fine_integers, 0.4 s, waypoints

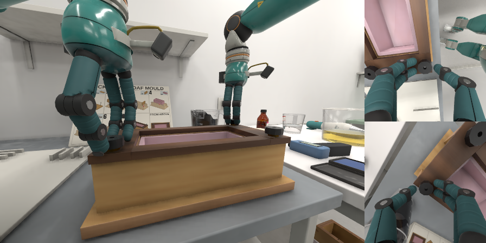R 562 -99 131, 0 -2 -100, -90 43 -1, 34, tips 0 -26 145, 12 25 146, -12 25 147. L 345 125 129, 0 1 -100, -98 -18 0, 34, tips 0 26 145, 12 -25 147, -12 -25 146. Base. Head 7 9. Camera 196 11 173, 98 11 -15, 12 -99 0
56162,-9857,13056,16764,-26486,226,3438,0,-2638,14548,1152,2492,14649,-1151,2530,14687,34461,12550,12939,-24104,20020,54,3388,0,2605,14496,1152,-2498,14665,-1152,-2487,14649,0,0,0,1162,1501

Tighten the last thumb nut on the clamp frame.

56116,-9530,12913,26920,-15829,417,3455,0,-2588,14543,1152,2453,14644,-1152,2460,14683,34578,12379,12862,-30613,6756,59,3396,0,2548,14494,1152,-2423,14663,-1151,-2461,14644,-16,2,2,1137,1501
